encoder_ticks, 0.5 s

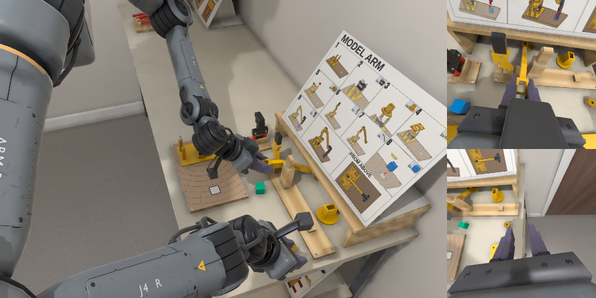R joints -46 71 1 118 -9 -22 -113, 376 -407 156, 63 12 -77, 19 -98 0, 32. L joints 46 2 -112 76 12 -72 97, 448 -104 77, 75 -5 -66, -7 -100 0, 22. Torso joints 562. Base. Camera 140 -680 793, 21 67 -71, 95 -30 1
1525,2859,2062,3390,1949,1792,761,32,2577,2066,776,2914,2184,1227,3157,22,562,0,0,2048

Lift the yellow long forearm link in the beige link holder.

1525,2860,2062,3390,1949,1792,762,32,2614,2116,748,2962,2171,1315,3126,0,562,0,0,2048
